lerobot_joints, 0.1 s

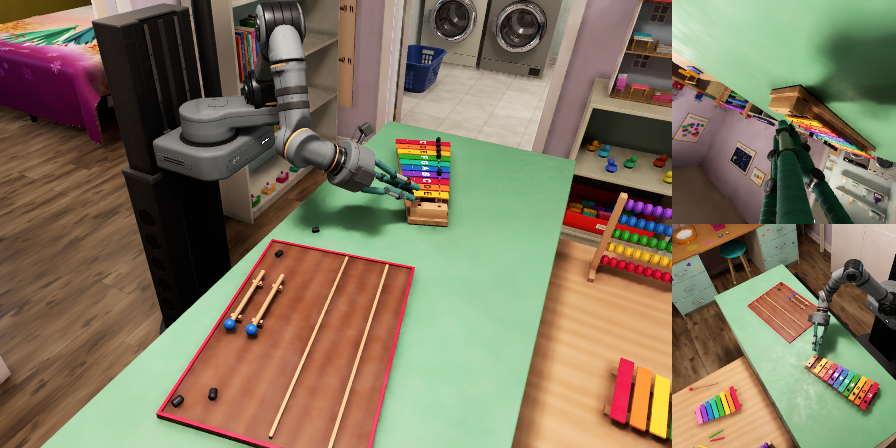R joints -42 87 39 116 58 74 -64, 605 38 88, 64 59 -49, -55 -8 -83, 15. Torso joints 697. Base. Camera 877 -885 665, -36 73 -58, 89 46 2
{"j1.pos": -41.8, "j2.pos": 87.3, "j3.pos": 38.6, "j4.pos": 116.0, "j5.pos": 57.6, "j6.pos": 74.4, "j7.pos": -63.6, "grip.pos": 12, "t1.pos": 696.7, "forward.pos": 0.0, "left.pos": 0.0, "turn_left.pos": 0.0}

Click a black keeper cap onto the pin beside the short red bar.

{"j1.pos": -49.8, "j2.pos": 90.0, "j3.pos": 42.3, "j4.pos": 118.3, "j5.pos": 66.2, "j6.pos": 78.4, "j7.pos": -79.4, "grip.pos": 6, "t1.pos": 696.7, "forward.pos": 0.0, "left.pos": -0.2, "turn_left.pos": 0.0}
